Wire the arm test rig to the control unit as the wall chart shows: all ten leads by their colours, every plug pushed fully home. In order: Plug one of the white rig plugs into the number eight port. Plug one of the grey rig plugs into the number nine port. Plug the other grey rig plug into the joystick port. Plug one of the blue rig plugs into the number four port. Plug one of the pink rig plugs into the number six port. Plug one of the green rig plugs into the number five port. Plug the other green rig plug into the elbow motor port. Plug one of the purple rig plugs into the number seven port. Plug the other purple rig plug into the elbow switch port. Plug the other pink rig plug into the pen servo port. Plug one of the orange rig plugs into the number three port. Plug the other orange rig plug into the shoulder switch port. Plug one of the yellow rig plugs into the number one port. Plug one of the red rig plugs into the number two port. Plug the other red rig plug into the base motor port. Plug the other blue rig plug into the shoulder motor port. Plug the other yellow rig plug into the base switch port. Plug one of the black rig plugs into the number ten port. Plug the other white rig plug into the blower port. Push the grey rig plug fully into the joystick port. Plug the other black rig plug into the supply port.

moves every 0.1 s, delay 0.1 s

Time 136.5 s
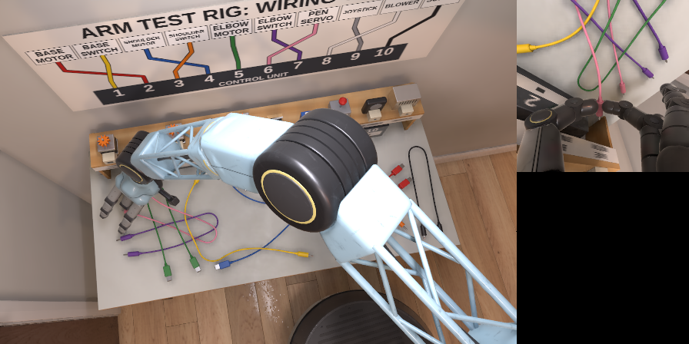C573 R427767321474597499439483423005t500481658i530603672m500509661r470604672e519618289

R549497502500510499500
R549500503499510500500t500513492i500497501m500479486r500496502
R550502505499510499500
R549502504500510499500t500514491i500497502m500478484r500496502
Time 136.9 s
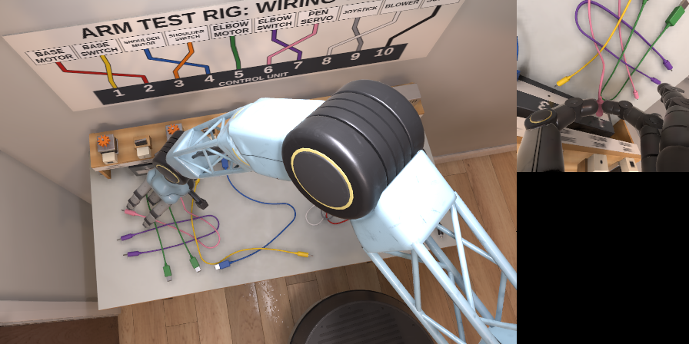C573 R447764322474597503428483433004t500481658i530600674m500508661r470600674e527604290

R549501502500510499500
R550501502499509499500t500515491i500497502r500497501
R553501502499508498500
R556500501499508497500
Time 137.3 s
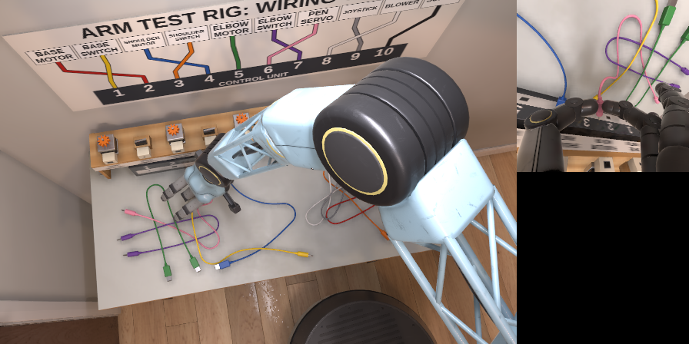C573 R469765323475597507419483445004t500481658i530597675m500508661r470596676e535596292

R557499497499507496500
R559498495498506495500
R557502501498507495500
R551509508498508495500
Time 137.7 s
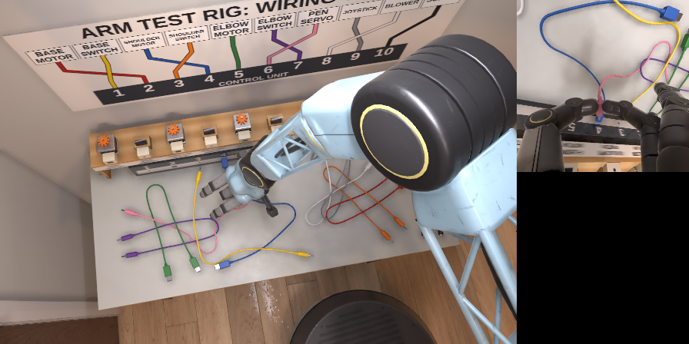C573 R494764322481598507412486454004t500481659i530596676m500508661r470595676e543589294

R539517517498509497500
R525522524499509498500
R516523527499508499500
R509520526500507499500
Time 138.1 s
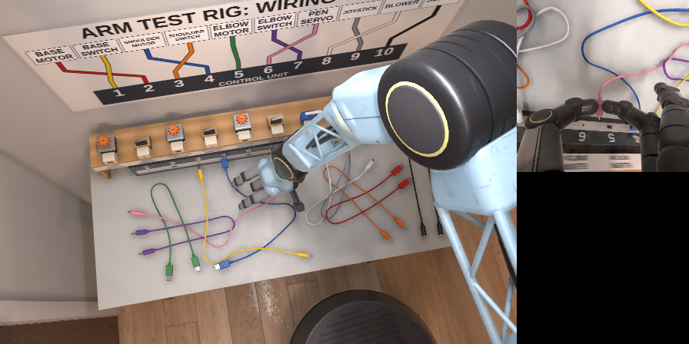C573 R512771329486599507406489466004t500481659i530596676m500508661r470595676e549593300

R505516523500505499500
R501511518
R499506511
R500502505
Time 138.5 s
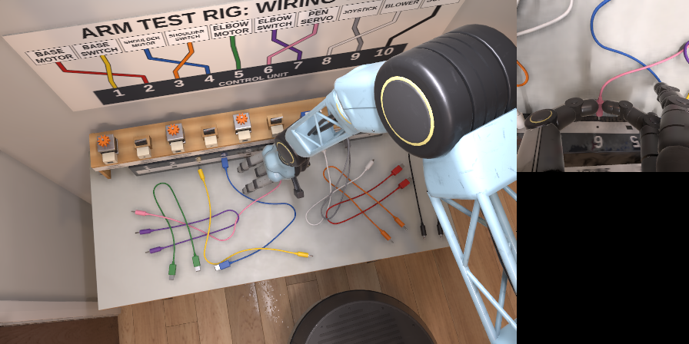C573 R514778339488599507404490474004t500481659i530596676m500508661r470595676e551602305

R500500501501500501500
hold
hold
hold
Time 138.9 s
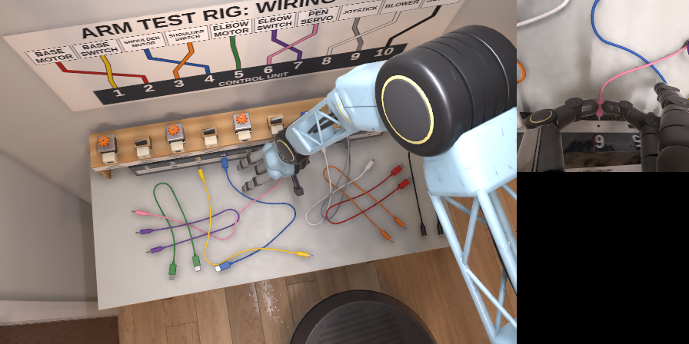C573 R514779340487599508404489474004t500481659i530596676m500508661r470595676e552603306

R500499501
R500499503
R500499504
R499499504
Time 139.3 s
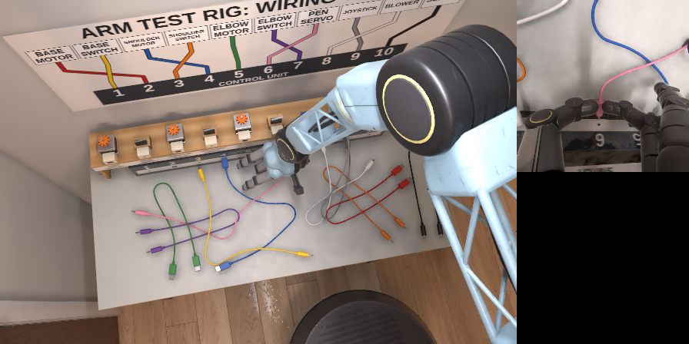C573 R514779341487599508404489474004t500481659i530596676m500508661r470595676e552603306

R499499504501500500500e495500498
R499499504
R499499504
R500499505
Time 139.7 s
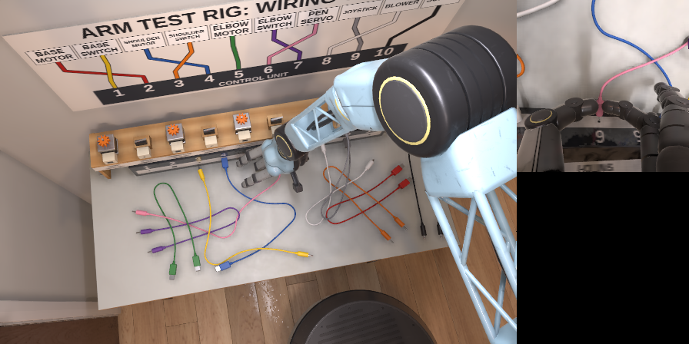C573 R514778343487599509404490473004t500481659i530596676m500508661r470595676e551603305

R500500505
R499502503
R498503503
R499503503
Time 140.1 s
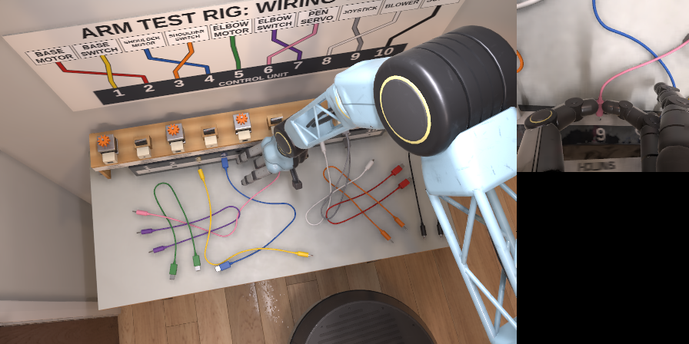C573 R513779345487599509404490474004t500481659i530596676m500508661r470595676e552603306

R499501504
R499500504
R499499504
R499498503
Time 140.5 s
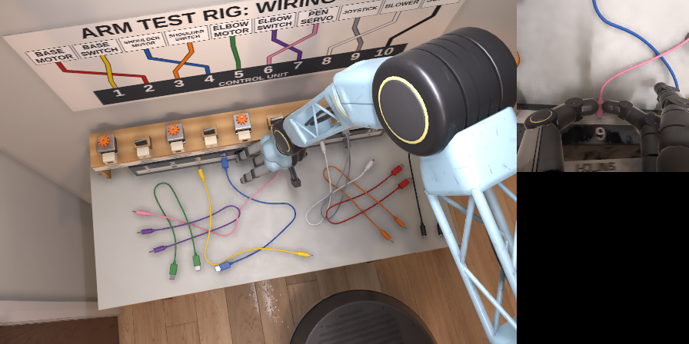C573 R513779346487599509404490473004t500481659i530596676m500509661r470595676e552605306

R499498503501499500500
R498498504501498500500
R498497505501498500500
R497498505502497501500
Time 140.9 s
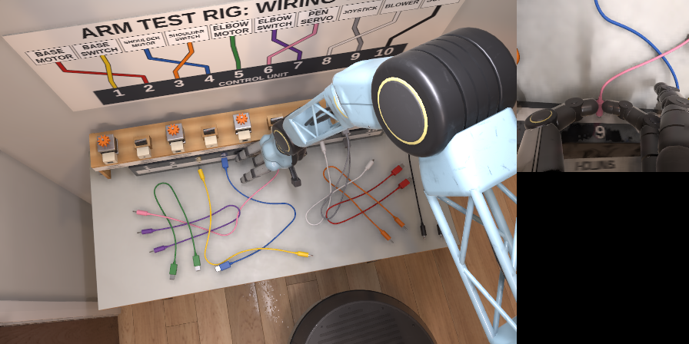C573 R513779347487599510405490472004t500481659i530596676m500508661r470595676e551605306

hold
hold
R497498504500499500500
hold
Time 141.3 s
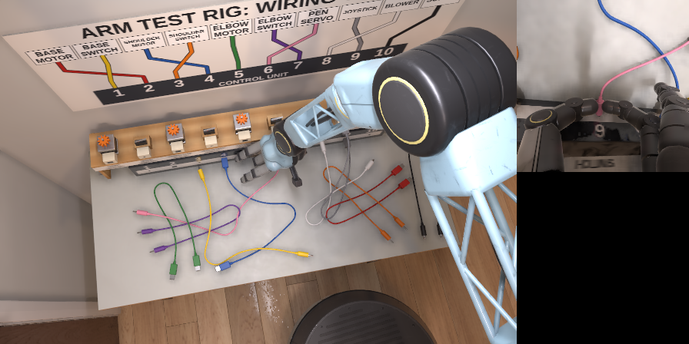C573 R513779347486598511405490470004t500481659i530596676m500508661r470595676e551604306

hold
R499499502t500511494i500499500m500484490
R501500499500500500500t500503498i500499500m500495497
R502502496500501500500t500499500i500501500m500501500
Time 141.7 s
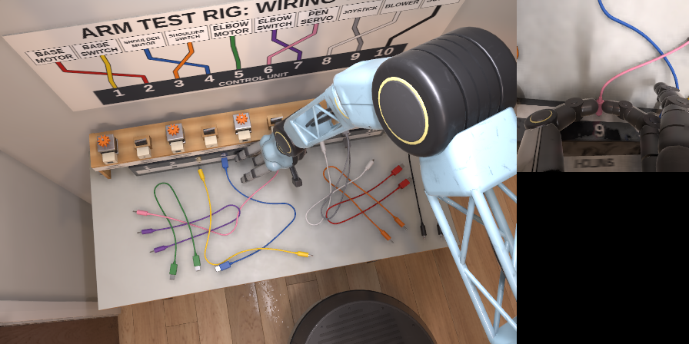C573 R513779347486598512405490470004t500481659i530595676m500508661r470595676e551604306

R503504492499501499500i500501500
R504507490499502499500t500498500m500501500
R504508492499502500500t500498500
R503505496t500496500m500503500
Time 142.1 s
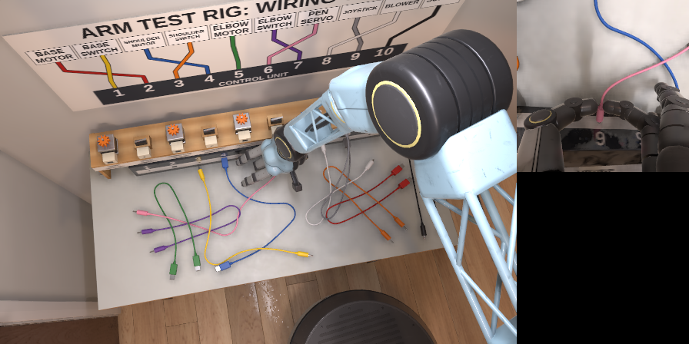C573 R514781344487598511404490472007t500479659i530596676m500510661r470595676e550605305

Rt500496500i500511494m500508499r500511495
Rt500499500i500517490m500510499r500520489
Rt500505499i500527482m500498499r500527482
Rt500508499m500495500
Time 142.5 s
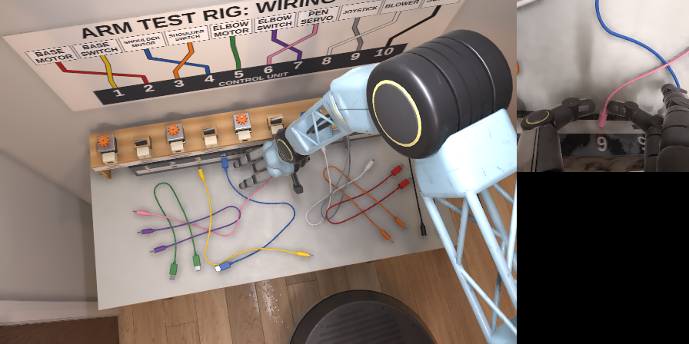C573 R514782343486598511404490473018t500477659i530609669m500518660r470610668e550605306

Rm500495500
Rt500505500m500495500
Rt500504500m500495500
Rt500503500m500494499
